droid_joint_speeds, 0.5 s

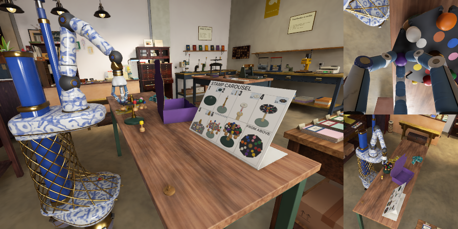R joints -47 6 -65 131 8 47 -9, 358 -86 977, 0 0 -100, 97 -25 0, 20, tips 0 -17 147, 15 9 147, -16 9 146. Torso joints 532. Base. Camera 465 -1096 1191, 19 93 -32, 98 -22 -4

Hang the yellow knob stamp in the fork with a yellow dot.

[0.00, 0.00, 0.00, 0.00, 0.00, 0.00, 0.00, 0.80, 0.000, -0.011, 0.000, 0.009, 0.004, 0.001, -0.006, 0.004, 0.001, 0.000, 0.000, 0.000, 0.000]
